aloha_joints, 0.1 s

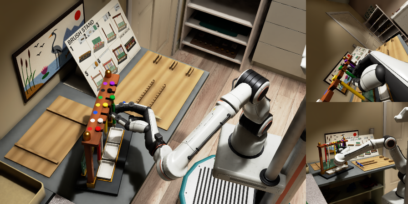R joints -59 22 90 -127 124 156, 595 331 1135, 99 -9 -6, -9 -100 2, 5, tips 22 54 176, 34 80 178, 9 80 178, -14 60 80, -31 59 72. Torso joints 341. Base. Camera 295 1187 2159, 13 -67 -73, -96 -26 7
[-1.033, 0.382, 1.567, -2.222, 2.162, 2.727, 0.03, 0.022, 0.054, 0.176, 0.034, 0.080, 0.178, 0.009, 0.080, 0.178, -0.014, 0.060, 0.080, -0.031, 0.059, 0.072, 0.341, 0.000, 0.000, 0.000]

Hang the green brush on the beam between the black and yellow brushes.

[-1.017, 0.402, 1.539, -2.216, 2.138, 2.731, 0.00, 0.024, 0.082, 0.164, 0.031, 0.066, 0.173, 0.007, 0.064, 0.171, -0.015, 0.060, 0.079, -0.030, 0.059, 0.072, 0.341, 0.000, 0.000, 0.000]
